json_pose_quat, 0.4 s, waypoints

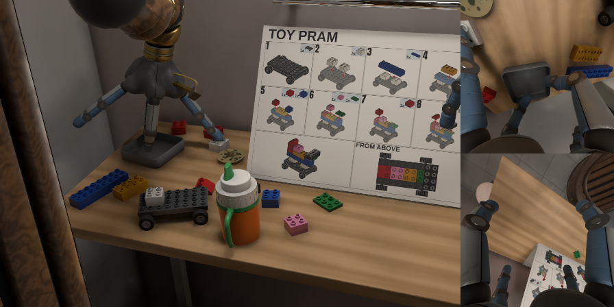R 603 -336 220, 0 0 -100, 0 100 0, 195, tips 0 -110 179, 109 0 179, 0 109 179, -109 0 179. L 564 406 53, -18 19 -97, -72 -69 0, 45, tips 0 32 178, 147 -1 157, 0 -32 179, -146 0 157. Base. Camera -314 -594 716, 66 58 -48, 62 -78 -10
{"right": {"position": [0.603, -0.336, 0.220], "rotation": [0.001, 0.000, -1.000, -0.002], "gripper": 0.195, "thumb": [0.000, -0.110, 0.179], "index": [0.109, 0.000, 0.179], "middle": [0.000, 0.109, 0.179], "ring": [-0.109, 0.000, 0.179]}, "left": {"position": [0.564, 0.406, 0.053], "rotation": [0.052, -0.912, 0.389, 0.121], "gripper": 0.045, "thumb": [0.000, 0.032, 0.178], "index": [0.147, -0.001, 0.157], "middle": [0.000, -0.032, 0.179], "ring": [-0.146, 0.000, 0.157]}, "base": [0.000, 0.000, 0.000]}

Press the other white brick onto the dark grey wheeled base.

{"right": {"rotation": [0.000, 0.000, -1.000, -0.001]}, "left": {"position": [0.510, 0.408, 0.052], "rotation": [0.053, -0.911, 0.389, 0.127], "index": [0.146, 0.000, 0.156]}, "base": [-0.001, 0.000, 0.000]}
